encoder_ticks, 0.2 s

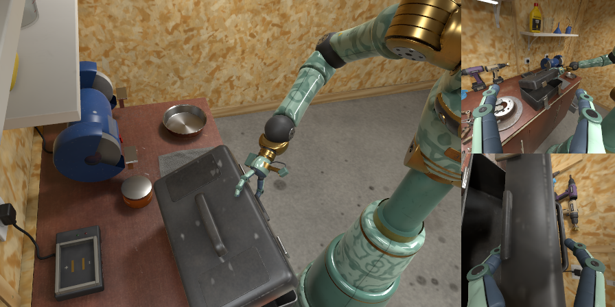R joints -47 32 19 113 50 -12 9, 257 -343 237, 88 1 -48, 45 -37 81, 63, tips 0 -38 96, 0 35 97. L joints 20 42 -8 105 -59 76 -151, 354 127 472, 4 -99 -15, -100 -4 0, 83, tips 0 50 96, 0 -49 97. Torso joints 722. Camera 696 -200 869, -62 -27 -73, -48 88 8
1517,2411,2260,3337,2612,1916,2147,63,0,-38,96,0,35,97,2281,2527,1961,3243,1376,2916,335,83,0,50,96,0,-49,97,722

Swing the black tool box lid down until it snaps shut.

1510,2440,2150,3253,2612,2106,2103,62,0,-37,96,0,36,97,2281,2527,1962,3243,1377,2916,334,83,0,50,96,0,-49,97,722
